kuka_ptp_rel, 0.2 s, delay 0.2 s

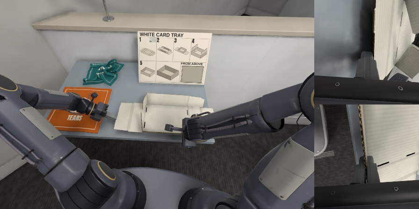R joints -28 31 3 136 -82 24 10, 347 -56 64, 33 9 -94, 93 11 34, 2. L joints 53 41 15 100 21 58 -48, 393 295 23, 10 -78 -62, 8 -61 79, 0. Torso joints 491. Base. Camera 44 15 695, 58 11 -81, 18 -98 0

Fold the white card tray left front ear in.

R: PTP_REL {A1 0.13, A2 0.81, A3 -0.50, A4 0.17, A5 -2.99, A6 -0.60, A7 2.71}
R: GRIP(35.2)
